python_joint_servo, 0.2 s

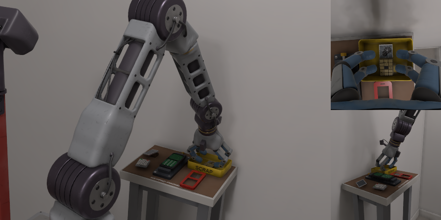R joints 13 25 119 28 12 51, 870 -107 27, 43 0 -90, -1 -100 -1, 41, tips 18 -28 131, 18 29 131, -18 29 131, -18 -29 131. Torso joints 338. Camera -424 -529 678, 85 40 -34, 45 -89 8
arm.servo_j([0.231, 0.433, 2.080, 0.492, 0.215, 0.897])
arm.gripper.move(0.041)
arm.move_thumb(0.018, -0.028, 0.131)
arm.move_index(0.018, 0.029, 0.131)
arm.move_middle(-0.018, 0.029, 0.131)
arm.move_ring(-0.018, -0.029, 0.131)
torso.move(0.338)

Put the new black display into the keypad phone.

arm.servo_j([0.195, 0.403, 2.070, 0.223, 0.247, 1.210])
arm.gripper.move(0.033)
arm.move_thumb(0.018, -0.025, 0.130)
arm.move_index(0.018, 0.025, 0.130)
arm.move_middle(-0.018, 0.026, 0.130)
arm.move_ring(-0.018, -0.026, 0.130)
